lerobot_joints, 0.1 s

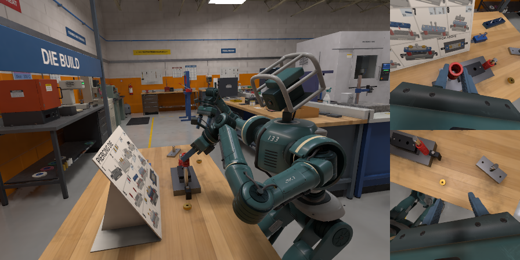R joints 19 87 29 121 -68 108 7, 320 -367 176, 35 20 -91, 52 -86 1, 62. L joints 83 26 -56 121 -122 94 53, 460 12 151, 65 -37 -66, -50 -86 0, 29. Torso joints 266. Base. Camera 548 807 445, -15 -96 -23, -99 17 -4
{"right_j1.pos": 18.8, "right_j2.pos": 87.4, "right_j3.pos": 28.8, "right_j4.pos": 120.6, "right_j5.pos": -67.6, "right_j6.pos": 107.6, "right_j7.pos": 7.2, "right_grip.pos": 56, "left_j1.pos": 83.0, "left_j2.pos": 25.9, "left_j3.pos": -56.0, "left_j4.pos": 121.5, "left_j5.pos": -122.2, "left_j6.pos": 93.9, "left_j7.pos": 52.9, "left_grip.pos": 26, "t1.pos": 266.1, "forward.pos": 0.0, "left.pos": 0.0, "turn_left.pos": 0.0}

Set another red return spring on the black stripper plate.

{"right_j1.pos": 18.8, "right_j2.pos": 87.3, "right_j3.pos": 28.8, "right_j4.pos": 120.6, "right_j5.pos": -67.7, "right_j6.pos": 107.6, "right_j7.pos": 7.2, "right_grip.pos": 56, "left_j1.pos": 82.8, "left_j2.pos": 25.9, "left_j3.pos": -56.2, "left_j4.pos": 121.1, "left_j5.pos": -122.1, "left_j6.pos": 93.8, "left_j7.pos": 52.6, "left_grip.pos": 0, "t1.pos": 266.1, "forward.pos": 0.1, "left.pos": -0.2, "turn_left.pos": 0.0}
